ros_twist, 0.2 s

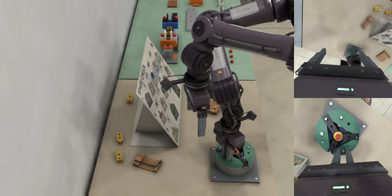R 361 -18 92, 0 0 -100, -35 94 0, 15. L 506 81 367, 0 0 -100, 0 -100 0, 110. Base. Camera 757 979 1161, -10 -79 -61, -98 16 -5

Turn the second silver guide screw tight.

right_twist: {linear: {x: 0.003, y: -0.002, z: 0.007}, angular: {x: 0.00, y: 0.00, z: 0.00}}
right_gripper: {position: 0.023}
left_twist: {linear: {x: 0.000, y: 0.000, z: 0.000}, angular: {x: 0.00, y: 0.00, z: 0.00}}
left_gripper: {position: 0.110}
cmd_vel: {linear: {x: 0.000, y: 0.000}, angular: {z: 0.00}}
